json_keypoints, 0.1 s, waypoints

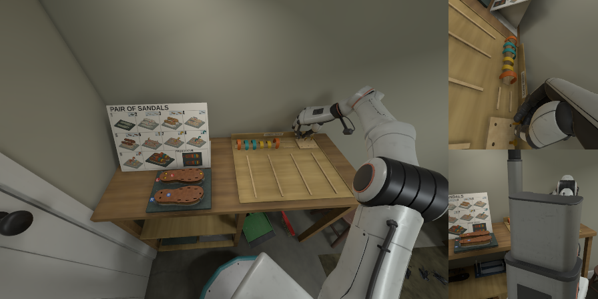R 735 325 863, 27 8 -96, -29 96 -1, 0, tips 21 56 177, 34 79 178, 9 76 178, -14 58 84, -30 58 76. Base. Head 43 46. Camera 1 212 1389, 51 47 -72, 68 -73 0
{"arm": {"points": [703.2, 315.6, 977.7, 738.5, 314.9, 862.6, 732.5, 334.4, 862.5], "thumb": [20.8, 55.9, 176.6], "index": [34.1, 78.9, 178.3], "middle": [8.9, 76.1, 177.6], "ring": [-13.7, 57.9, 84.3], "little": [-30.4, 57.5, 76.2]}, "base": [0.0, 0.0, 0.000], "head": [0.750, 0.804]}

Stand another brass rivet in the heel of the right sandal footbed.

{"arm": {"points": [690.0, 320.5, 1012.5, 724.4, 320.1, 897.1, 718.2, 339.9, 897.0], "thumb": [21.4, 60.6, 175.2], "index": [32.6, 75.9, 176.4], "middle": [8.8, 74.4, 176.6], "ring": [-14.6, 59.5, 82.8], "little": [-29.9, 57.5, 76.1]}, "base": [0.0, -0.2, 0.000], "head": [0.744, 0.804]}
